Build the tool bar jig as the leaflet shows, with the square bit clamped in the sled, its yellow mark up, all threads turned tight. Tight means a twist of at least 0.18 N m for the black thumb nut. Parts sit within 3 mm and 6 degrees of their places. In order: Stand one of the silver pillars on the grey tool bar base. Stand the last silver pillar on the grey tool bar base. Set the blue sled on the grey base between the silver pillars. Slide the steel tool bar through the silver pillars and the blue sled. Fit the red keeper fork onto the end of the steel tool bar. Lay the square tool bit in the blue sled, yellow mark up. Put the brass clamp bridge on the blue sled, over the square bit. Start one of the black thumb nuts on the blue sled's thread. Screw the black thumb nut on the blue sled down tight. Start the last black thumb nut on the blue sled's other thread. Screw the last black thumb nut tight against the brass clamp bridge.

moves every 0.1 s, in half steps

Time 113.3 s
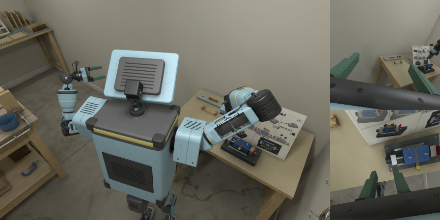C543 R583732463510599513580500440034e587633393 L389676530590509542542500409110e341732460

R451434576520494488500e499500513
R451436576527494482500e493492516
R450438574530494479500e492492520
R448440572530494479500e499504527
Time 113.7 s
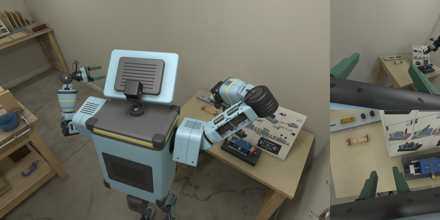C543 R572718480522592533582500443034e585632397 L389676530590509542542500409110e341732460

R445440571530494479500e503512534
R448440564529494482500e501510535
R454452553524494487500e493504536
R464464540516496490500e490498531
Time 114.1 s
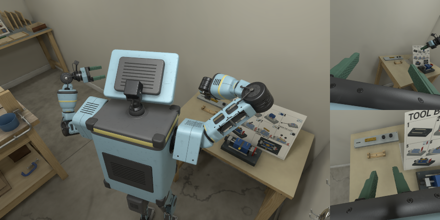C543 R562706493531580551585500447034e585633405 L389676530590509542542500409110e341732460

R475478526509498494500e495502524
R487486515506498499500e500502508
R497492505504500499500e499502504
hold
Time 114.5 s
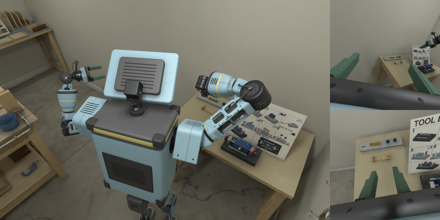C543 R559704496533577554585501447034e584633408 L389675530590509542542500409110e341732460

hold
hold
R500500500
hold
R502502500
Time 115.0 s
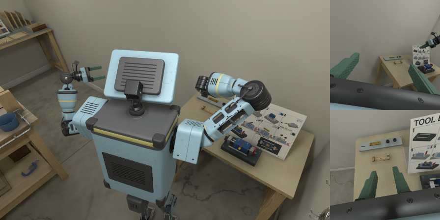C543 R559704496533577554585501447034e584634408 L389676530590509542542500409110e341732460

hold
hold
hold
B500499498
B502498492
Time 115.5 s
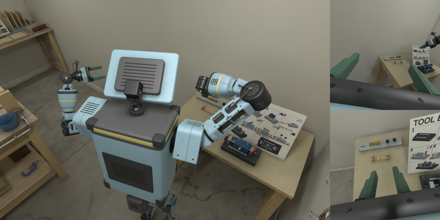C543 R560704495533577554585501447034e584634408 L390676530591508541542500409110e341732460

B504497483
B506496473
B508495465
B510493457
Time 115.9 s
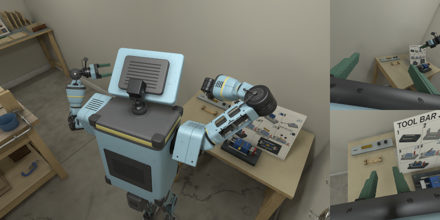C543 R570704488538577551580501440034e586634400 L404676538594509533533500406110e348732471

B511492449
B512491442
R502500499 B513490437
B515489432
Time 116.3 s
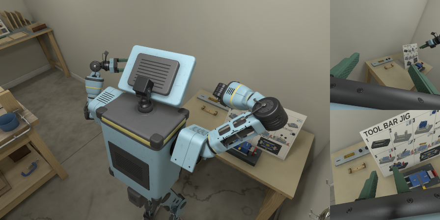C543 R589704470547577543567501426034e589634382 L435676550598509515515500401110e366732493

B516488427
B516487424
B517487422
B517487420
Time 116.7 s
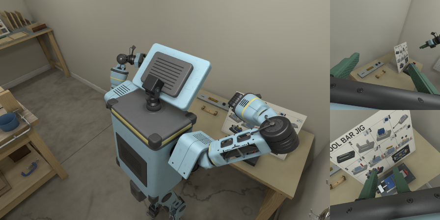C543 R609704443555577531548501412034e587634357 L478675557599509492491500400110e397732517

B517486420
B517486421
B516487423
B515488426
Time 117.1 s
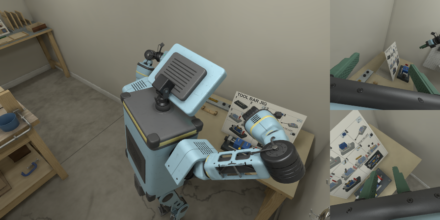C543 R621704411561577517525501403034e580634333 L522676553594509468468500405110e434732534

B515489430
B514490435
B513490440
B511491447
